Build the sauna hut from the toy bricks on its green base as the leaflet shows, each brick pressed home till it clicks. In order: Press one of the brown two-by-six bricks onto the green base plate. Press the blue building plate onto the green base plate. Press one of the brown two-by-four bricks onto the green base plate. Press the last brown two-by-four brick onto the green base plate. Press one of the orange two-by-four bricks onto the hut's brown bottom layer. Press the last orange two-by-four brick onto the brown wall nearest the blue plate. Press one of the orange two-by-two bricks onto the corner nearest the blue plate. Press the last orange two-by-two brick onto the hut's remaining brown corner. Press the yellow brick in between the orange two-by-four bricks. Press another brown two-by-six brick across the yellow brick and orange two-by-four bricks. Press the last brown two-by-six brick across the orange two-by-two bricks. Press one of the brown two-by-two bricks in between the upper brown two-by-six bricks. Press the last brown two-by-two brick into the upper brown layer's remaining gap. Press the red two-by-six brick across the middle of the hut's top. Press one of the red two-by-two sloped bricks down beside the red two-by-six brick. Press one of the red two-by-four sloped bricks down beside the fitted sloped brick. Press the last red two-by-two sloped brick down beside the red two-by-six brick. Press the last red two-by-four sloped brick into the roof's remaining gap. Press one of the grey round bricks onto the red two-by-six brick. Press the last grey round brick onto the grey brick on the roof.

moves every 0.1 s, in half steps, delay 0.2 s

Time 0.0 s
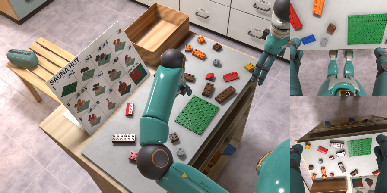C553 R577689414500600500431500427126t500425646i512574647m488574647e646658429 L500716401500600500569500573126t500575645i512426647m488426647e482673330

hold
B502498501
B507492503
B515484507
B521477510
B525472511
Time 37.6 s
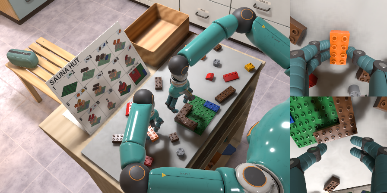C553 R500749433499600497415497447042t500470645i512529646m488529646e566685468 L472761402500600500586500551025t500522645i512479646m488479646e467697327

R441502612504550498500e475516482
R443508606503548500500t500499500e465528478
R446518600503546500500e461538471 Lt500476490i500520492
R457522578503534500500
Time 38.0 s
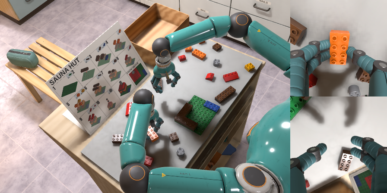C553 R487750458500600498401499483042t500470645i512530646m488529646e561690465 L472761402500600500586500551025t500522645i512479646m488479646e467698327

R470524552503524500500
R484520526
hold
R499500501501500501500
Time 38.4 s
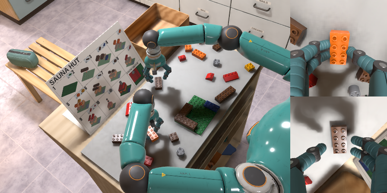C553 R481755471500600499400500502043t500469645i512530646m488529646e554698459 L472762402500600500586500551025t500522645i512479646m488479646e467697327

R500500500
hold
R501512496
R503526494t500502500i500498500m500499500
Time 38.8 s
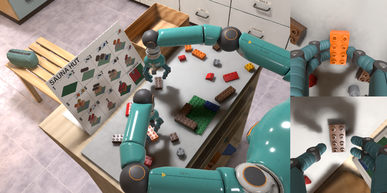C553 R481754471500600500400500502043t500469645i512530646m488529646e554698459 L472761402500600500586500551025t500522645i512479646m488479646e467697327

R503530497t500503500i500497500m500497500
R503524500t500501500i500498500m500498500
R500516500t500504500i500495500m500496500
R500510500m500496500
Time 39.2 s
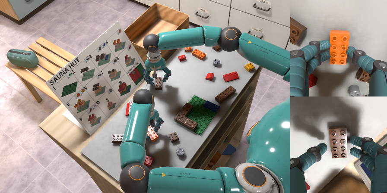C553 R481760470500600500400500502039t500471645i512527646m488527646e555700461 L472761402500600500586500551025t500522645i512479646m488479646e467697327

Ri500495500m500496500
R500502500t500503500i500495500m500496500
Rt500503500i500495500m500496500
Ri500495500m500496500
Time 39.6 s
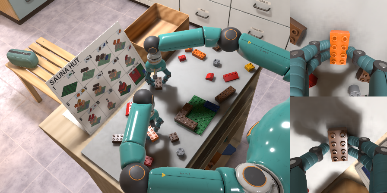C553 R481761470500600500400500502030t500475645i512522646m488523646e555701461 L472761402500600500586500551025t500522645i512479646m488479646e467697327

R500498500i500498500m500499500
R501490499t500512497i500491497m500492498
R504480496500498500500t500521492i500484494m500485495
R515468481500490500500t500524490i500481492m500482493
R533462462500480500500t500525490i500479492m500480493e532452527
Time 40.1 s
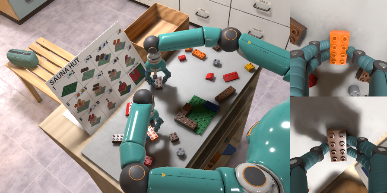C553 R481760470500600500400500502027t500477645i512520647m488521646e555699461 L472761402500600500586500551025t500522645i512479646m488479646e467697327

R551466443500468500500t500524490
R563476428501460499500
R570482420501456499500
R574486416499452499500e543466524
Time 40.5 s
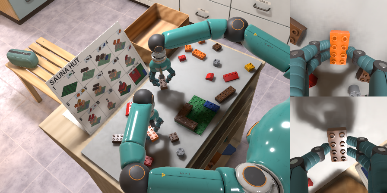C553 R490753460500600501401500483025t500478645i512520646m488520646e564689469 L472761402500600500586500551025t500522645i512479646m488479646e467697327

R574488413499452499500
R575490412500452497500
R573494415500452497500
R571504419500454497500e508486500
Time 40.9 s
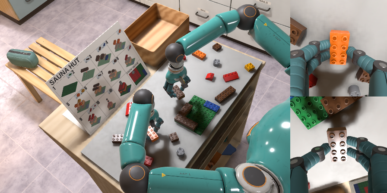C553 R506750441499600502414500449025t500478645i512520646m488520646e572683473 L472761402500600500586500551025t500522645i512479646m488479646e467698327

R555508436499464499500e504486496
R536510457497476497500
R519512477497488497500
R505512491499496499500
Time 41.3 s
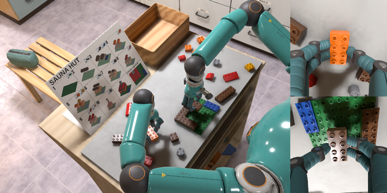C553 R519751425499600502433501426025t500478645i512520646m488520646e573681472 L472761402500600500586500551025t500522645i512479646m488479646e467698327

R500510500
R500504500
R500500500
hold
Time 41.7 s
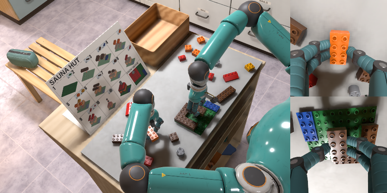C553 R521753423500600501436501423025t500478645i512520646m488520646e573682472 L472761402500600500586500551025t500522645i512479646m488479646e467698327

hold
R499504501499500501500
R500510503497500503500
R501518501497500503500
R500522500
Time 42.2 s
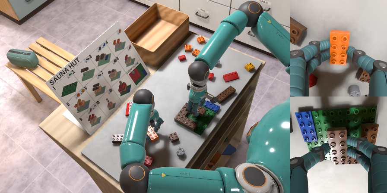C553 R521754423499600500436500423025t500478645i512520646m488520646e573682473 L472761402500600500586500551025t500522645i512479646m488479646e467698327

R499520501
R499516501
R497512500
R499510499
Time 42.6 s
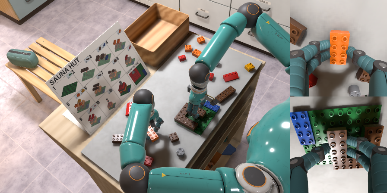C553 R520758423499600500436499423025t500478645i512520646m488520646e573685474 L472761402500600500586500551025t500522645i512479646m488479646e467698327

R500506500
Lm500520492
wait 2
R500510500499500501500
R500518500
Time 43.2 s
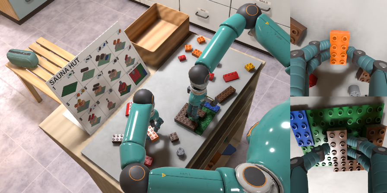C553 R520759423498600500436499423025t500478645i512520646m488520646e572685474 L472761402500600500586500551025t500522645i512479646m488479646e467698327

R501524501
R501530501497500500500
R500528500
hold
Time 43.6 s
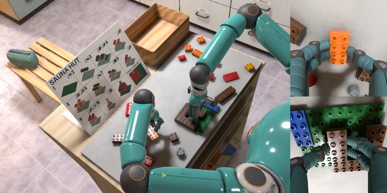C553 R520760423497600499436497424025t500478644i512520646m488520646e573687475 L472761401500600500586500551025t500522645i512479646m488479646e467698327

hold
R500512500503500497500t500519493i500485495m500486495 L497498500
R500500500t500507498i500495499m500495499 L499494501
R501498501t500499500i500501500m500501500 L500488503
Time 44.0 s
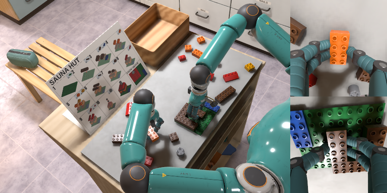C553 R520760423497600499435497424025t500477644i512519646m488520646e573687475 L472761401500600500586500551025t500522645i512479646m488479646e467698327

R501498501t500498500i500502500m500502500e501494499 L506486503500498500500
R501488501t500497500i500503500m500503500e503484494 L514484505500494500500
R500474503t500497500i500503500m500504500e504486496 L521482509500492500500
R502462516501500499500t500496500i500506500m500506500e514484502 L530482512500490500500
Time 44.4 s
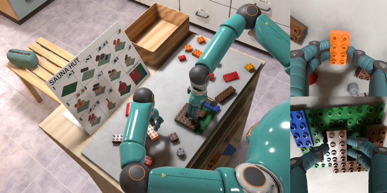C553 R520760423498600500435498424030t500474645i512522646m488522646e573685474 L473759402500600500585500552025t500522645i512479646m488479646e467696328

R504454534i500506500m500506500 L539480515500488500500
R509460566500502500500i500505500 L544484517500486500500
R512472594499504499500t500499501 L547486520500484500500
R514486610t500499501 L550488520500484500500
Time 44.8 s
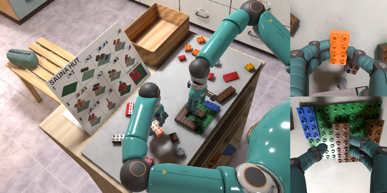C553 R521751429498600500435499424040t500470645i512527646m488528646e580682477 L480755405500600500581500559025t500522645i512479646m488479646e468694332

R514494616501502499500e563508535 L549490518500484500500
R514498616501504499500e557510530 L549490518500484500500
R514500616e553512525 L549492518500484500500
R514502616500502500500e547510520 L547494520501484499500
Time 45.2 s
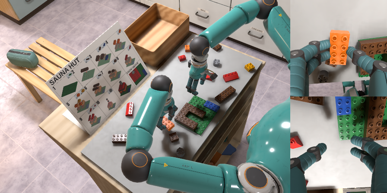C553 R525748454499600500434499425043t500469646i512529646m488530646e593684486 L491752409499600500573500569025t500522645i512479646m488479646e469692338

R514502616501504499500 L544496517501484499500
R514502616 L537496513500488500500
R514504616 L529498511500492500500
R514514613500502500500 L520500508500494500500
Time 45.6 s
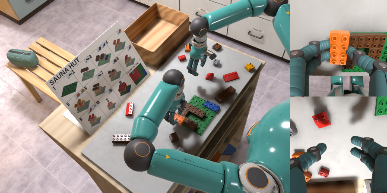C553 R528748479500600499432499427043t500469646i512529646m488530646e602688490 L501751413500600501564500577025t500522645i512479646m488479646e471690345

R513524603500504500500 L511500505500496500500
R511528576e502512504 L506506503
R507522548503502500500e499504501 L501510501
R501512523e499506501
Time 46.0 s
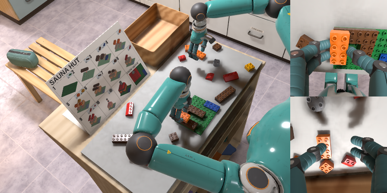C553 R532752503500600499430499428043t500469646i512529646m488530646e605692491 L505751414499600501561500579025t500522645i512479646m488479646e472690347

R500504506 L500502500
hold
hold
hold
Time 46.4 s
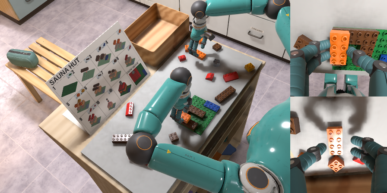C553 R533755508500600500430500429043t500469646i512529646m488530646e605693492 L505752414499600500561500579025t500522645i512479646m488479646e472690347

hold
R500504508500502500500 L501506499499498501500
R502510516500504500500 L503510500
R502518513500504500500 L501510501497500500500
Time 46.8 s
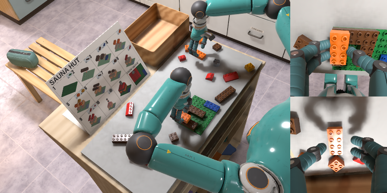C553 R533755508500600500429500429043t500469646i512529646m488530646e605693492 L505753414499600500560501580025t500522645i512479646m488479646e472690348

R502522504t500501500 L500508500
R500524500t500504499i500497500m500498500 L500508500
R499522499t500504500m500497500 L500508500
R499516499t500505500i500495500m500496500
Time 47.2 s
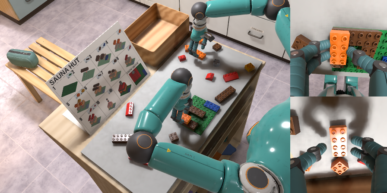C553 R533759510500600500428500430041t500471645i512529646m488529646e605695492 L506754414499600499560502580025t500522645i512479646m488479646e472691349

R500510500t500504500i500495500m500496500
Rt500505500i500496500m500496500
Rt500505500i500496500m500496500
Rt500505500i500495500m500496500
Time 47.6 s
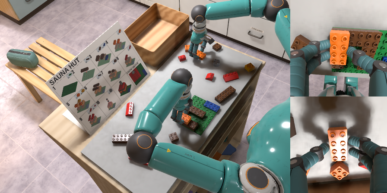C553 R533761510500600500428500430031t500476645i512524646m488525646e604696492 L506755414499600499560501580025t500522645i512479646m488479646e472691349

Rt500501500i500499500m500499500
Rt500510496i500492497m500493498
Rt500520492i500485495m500486496 L500512500
Rt500525488i500481493m500481493 L500518500499500501500
Rt500524489i500481493 L500524500t500477491
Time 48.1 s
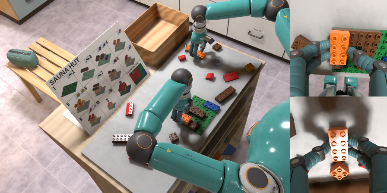C553 R533761510500600500428500430026t500479645i512522646m488523646e604696492 L505755414499600499560501580025t500522645i512479646m488479646e472691349

Rt500524489i500480493m500480493 L500530500497500500500
L499530499497500500500t500476490i500519494m500519494
hold
hold
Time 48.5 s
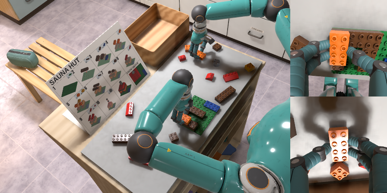C553 R533761510500600500428500430025t500480645i512522646m488523646e604696492 L506756414498600499560502580025t500521644i512479646m488479645e472692349

R499492499 L499512499499500499500t500488496i500510497m500510497
R497480492 L499500499500500497500t500501500i500501500m500501500
R492468471500498500500 L499498499t500502500i500499500m500499500
R486462445 L500496500t500502500i500498500m500498500
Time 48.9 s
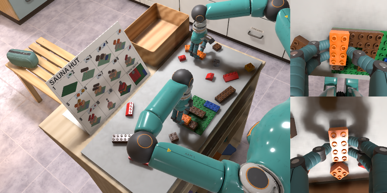C553 R533760509500600500428500430025t500480645i512522646m488523646e605695492 L506755414498600499560502580027t500522644i512478646m488478646e472692349

R482466420500498500500e487474490 L500488500t500503500i500497500m500497500
R480478404499496499500e481474488 L499476499t500503500i500497500m500497500e504482496
R479486397499496499500 L491460497500496500500i500497500m500497500
R477492396500496500500 L477452495500494500500t500503500i500496500m500496500
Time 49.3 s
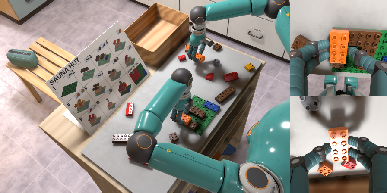C553 R529753493500600500430500429025t500480645i512522646m488523646e603690490 L505753414499600499560502580034t500526645i512475646m488475646e472690348

R476494395500496500500 L449460487500486500500t500503500i500496500
R476494395499496499500e460484481 L420474480500478500500t500503501
R476496395499496499500e451482476 L399488473500474500500m500498501
R476496395500496500500e448486473 L390496470500472500500
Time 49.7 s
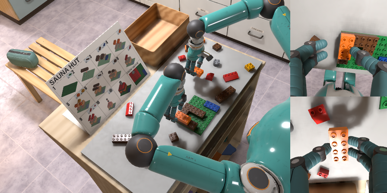C553 R524751469500600500432500427025t500480645i512522646m488523646e594687487 L495744412499600499552501586041t500530645i512471646m488472646e471687341

R477494396500496500500e445490470 L389500469501470501500
R479496397499496499500e444490466 L389502469501470501500
R477496396497496500500e442490462 L387504471500470500500
R478502404499496501500e445490459 L392510472500472500500
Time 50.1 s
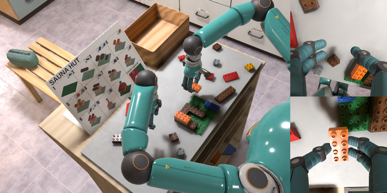C553 R518750446501600500434501425025t500480645i512522646m488523646e582684480 L470744405499600500531500595043t500531646i512471646m488470647e469689331

R485504428 L402530473500474500500
R490504455499498499500 L417546477501478501500
R495510479 L440546485501484501500
R498512496 L462536491500490503500
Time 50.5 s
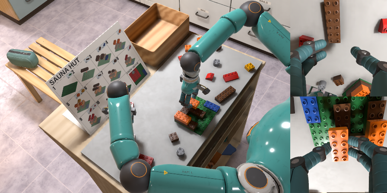C553 R514750429501600500436501423025t500480645i512522646m488523646e573683473 L448750399501600500512500599043t500531646i512471646m488470647e468694327

R500508500 L483520498
L497506500
L500500500500500500500
Rt500523490i500479492
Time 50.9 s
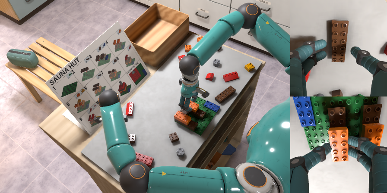C553 R514752429501600499436500423025t500480645i512522646m488523646e572684473 L443755398500600500507500600043t500531646i512471646m488470647e467696327

hold
L500502500
R501504501500500503500 L501512501
R504510501500500506500 L501526501m500501500
R503510503 L500528500t500496499i500502500m500504499
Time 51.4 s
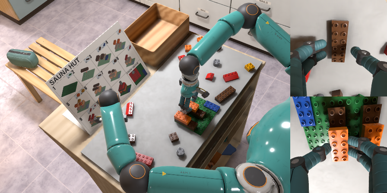C553 R514752429501600499436500423025t500480645i512522646m488522646e572684473 L443755398500600500507500600043t500531646i512471646m488470647e467696327

R500508500 L500524500t500496500m500504500
R500506500 L500516500t500495500i500504500m500505500
R500506500 L500510500t500496500i500504500m500505500
Lt500495500i500504500m500505500
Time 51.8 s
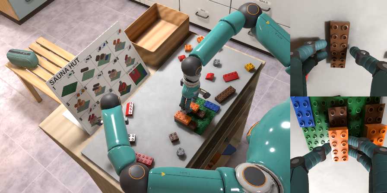C553 R514754429499600500436499423025t500480645i512522646m488522646e573685474 L443761398500600500507500600038t500527645i512472646m488473647e467699328

R500504500 Lt500495500i500504500m500505500
Lt500498500i500504500m500502500
Lt500501500i500504501m500500499
Lt500493498i500503499m500506498
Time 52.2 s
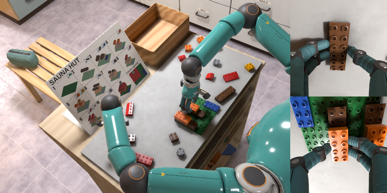C553 R514754429498600500436499423025t500480645i512522646m488522646e573685474 L443761398500600500507500600030t500524646i512477647m488477647e467699328

R500510500499500501500 Lt500483494i500510497m500513496
R500518500 Lt500474489i500517493m500520493
R500524500497500500500 Lt500475489i500518493m500520493
R500530500 Li500519493m500521493
Rt500524490i500481494m500482494
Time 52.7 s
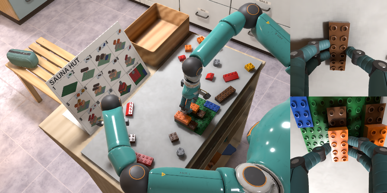C553 R514755429497600499436497423025t500479645i512521646m488522646e573686475 L443761398500600500507500600026t500521645i512478646m488478646e467699328

R501524501
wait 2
R500512500t500513496i500490498m500491498
R500500500503500497500t500499500i500499500m500499500
R500498500503500497500t500498500i500501500m500501500 L499500501
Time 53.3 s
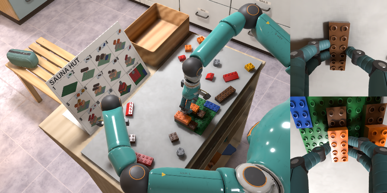C553 R514756429497600498436497423025t500479644i512522646m488522646e573686475 L443761398500600500507500600025t500521645i512478646m488479646e467699328

R500498500t500498500i500502500m500502500
R501488501t500497500i500503500m500503500
R500474503t500495500i500504500m500504500e507480496
R500458511500498500500i500504500m500504500
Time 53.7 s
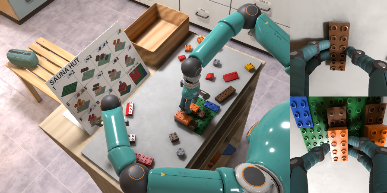C553 R514755429499600499436499423031t500476645i512524646m488524646e573685474 L443761398500600500507500600025t500521645i512478646m488479646e467699328

R501448525500496500500t500496500i500504500
R503452558500488500500t500497500m500502500
R505466588500482500500
R506480607500480500500
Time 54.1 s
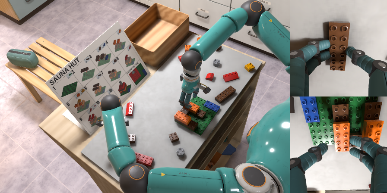C553 R515745433498600499438498421040t500471645i512529646m488529646e578682476 L443761398500600500507500600025t500521645i512478646m488479646e467699327

R506488616501478499500e545512531
R506496619501476499500e539512526
R507500617501476499500e535512522
R507500617501476499500
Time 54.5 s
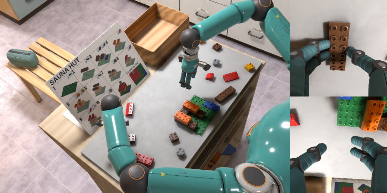C553 R516741458499600499452499412042t500470645i512529646m488529646e588684483 L443761398500600500507500600025t500521645i512478646m488479646e467699327

R506500619501476499500
R505502617500476500500
R506502619501476501500
R507508614503478500500e499514504
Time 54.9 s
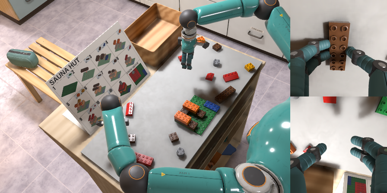C553 R518741484500600499469499405042t500470645i512529646m488529646e592689487 L443761398500600500507500600025t500521645i512478646m488479646e467699327

R507520609501478499500e486516500
R506542602501478499500
R504560589503482500500
R502552568501486501500
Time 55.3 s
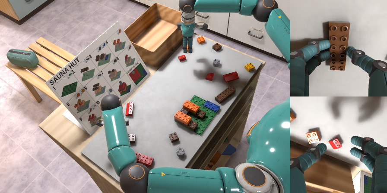C553 R521744509500600499485499401042t500470645i512529646m488529646e590694487 L443761398500600500507500600025t500521645i512478646m488479646e467699328

R501536542501490501500
R501520520
hold
hold
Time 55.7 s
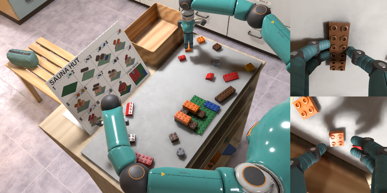C553 R522754522500600500494500400042t500470645i512529646m488529646e587700488 L443761398500600500507500600025t500521645i512478646m488479646e467699328

hold
hold
hold
R499514499
R497528497
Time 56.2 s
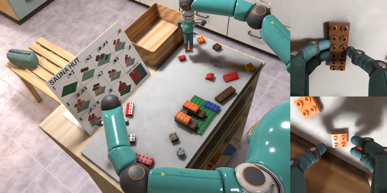C553 R522754522500600500495500400042t500470645i512529646m488529646e587700488 L443761398500600500507500600025t500521645i512478646m488479646e467699328

R499530499t500504500i500497500m500497500
R500524500t500502500
R501516499t500504500i500495500m500496500
R500510500t500504500i500495500m500496500
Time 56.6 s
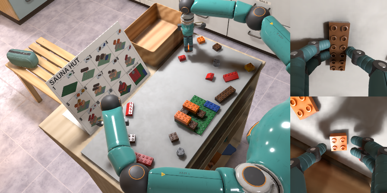C553 R521760522500600500494500400039t500471645i512528646m488528646e587702488 L443761398500600500507500600025t500521645i512478646m488479646e467699328

Ri500496500m500496500
Rt500504500i500496500m500496500
Rt500504500i500496500m500496500
Rt500499500i500496500m500496500
